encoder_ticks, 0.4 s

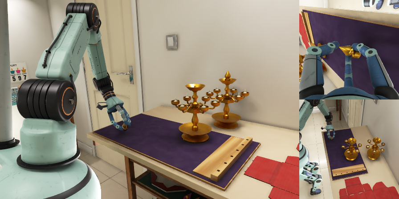R joints -32 34 111 -38 63 -1, 342 93 63, -9 -63 -77, 42 67 -61, 33, tips 0 -37 147, 17 7 150, -18 7 150. Torso joints 245. Base. Camera -299 -571 418, 76 60 -25, 60 -79 -6
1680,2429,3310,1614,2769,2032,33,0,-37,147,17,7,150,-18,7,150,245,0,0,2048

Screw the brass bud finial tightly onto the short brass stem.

1655,2529,3203,1582,2936,1977,19,0,-37,147,6,5,146,-7,5,147,245,0,0,2048
